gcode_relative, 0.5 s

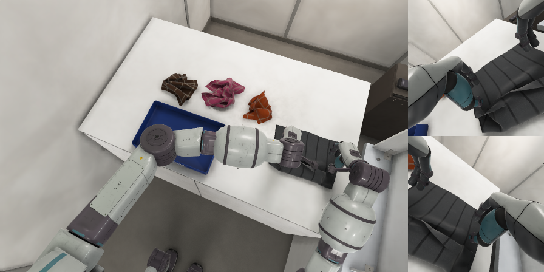R 866 -428 871, 1 1 -100, 99 12 1, 36, tips 21 30 153, 30 86 155, 6 86 154. L 837 -224 871, 0 0 -100, -100 -8 0, 36, tips 22 -29 153, 30 -86 154, 6 -86 154. Base. Camera 404 -83 1847, 30 20 -93, 45 -89 -4

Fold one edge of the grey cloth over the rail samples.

T1 G91 G1 X-45.1 Y27.3 Z11.3 A-0.2 B-0.1 C12.3 S61.7
T1 M100 (thumb) -0.3 -12.3 0.0
T1 M100 (index) 0.1 12.7 0.1
T1 M100 (middle) 0.4 12.2 -0.8
T2 G91 G1 X-34.2 Y-35.1 Z10.6 A0.1 B0.0 C-10.4 S62.0
T2 M100 (thumb) -0.1 12.9 0.0
T2 M100 (index) 0.1 -13.0 -0.2
T2 M100 (middle) 0.0 -13.3 0.1
